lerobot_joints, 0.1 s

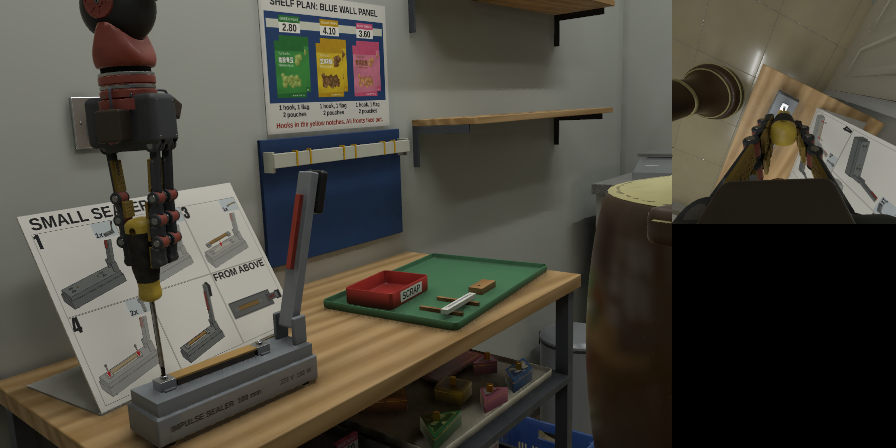R joints -52 35 20 76 0 50 -88, 449 535 238, -1 -1 -100, 65 76 -2, 30. Torso joints 354. Camera -318 636 380, 90 -41 -17, -42 -90 -5
{"j1.pos": -51.8, "j2.pos": 35.4, "j3.pos": 20.0, "j4.pos": 75.5, "j5.pos": 0.4, "j6.pos": 49.6, "j7.pos": -87.7, "grip.pos": 23, "t1.pos": 353.9}

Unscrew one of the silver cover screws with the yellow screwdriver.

{"j1.pos": -52.0, "j2.pos": 35.2, "j3.pos": 20.5, "j4.pos": 75.8, "j5.pos": -0.1, "j6.pos": 49.0, "j7.pos": -115.2, "grip.pos": 16, "t1.pos": 353.8}
